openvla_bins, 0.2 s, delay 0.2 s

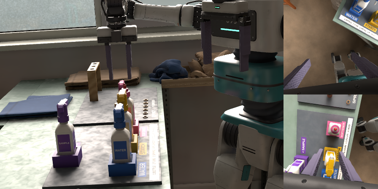R -72 -63 1582, 6 96 26, 100 -5 -5, 50. L 226 -86 1266, 6 96 27, -57 -19 80, 128. Base. Camera 610, -6 -96 -27

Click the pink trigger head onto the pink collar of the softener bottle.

126 122 165 128 128 128 100 128 128 128 128 128 128 255 128 128 128
